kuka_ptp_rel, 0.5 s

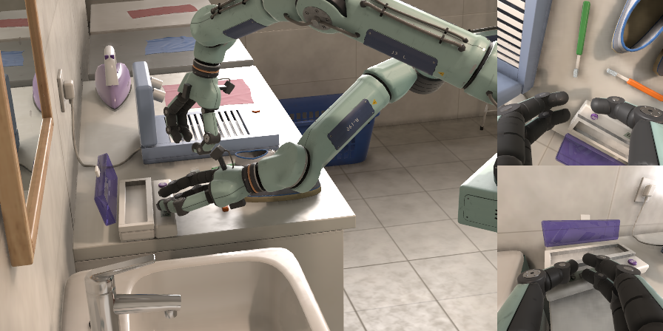R joints -42 101 23 41 57 -52 37, 714 464 55, 88 36 -31, 38 -92 1, 6, tips 0 -15 176, 15 13 178, -15 14 178. L joints 8 57 17 62 -68 66 -9, 813 275 93, 25 11 -96, -94 27 -21, 33, tips 0 28 159, 15 -27 160, -15 -27 160. Torso joints 542. Camera -337 1605 759, 55 -74 -38, -81 -58 -5

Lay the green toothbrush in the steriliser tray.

R: GRIP(8.7)
L: PTP_REL {A1 -3.31, A2 8.30, A3 1.65, A4 -13.03, A5 2.54, A6 14.38, A7 -27.19}
L: GRIP(32.9)
